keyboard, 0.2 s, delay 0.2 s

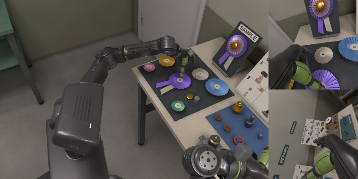R 356 545 253, 83 6 55, 51 31 -80, 96, tips 15 -12 123, 21 106 124, 4 106 125, -13 107 122, -28 104 102. L 257 901 886, 22 96 -16, -64 1 -77, 67, tips 15 9 124, 15 -103 125, 6 -44 74, -10 -40 66, -21 -39 60. Base. Camera 965, -1 77 64, 100 1 0

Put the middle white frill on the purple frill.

L> d28 f2 w7 i3 e1 j3
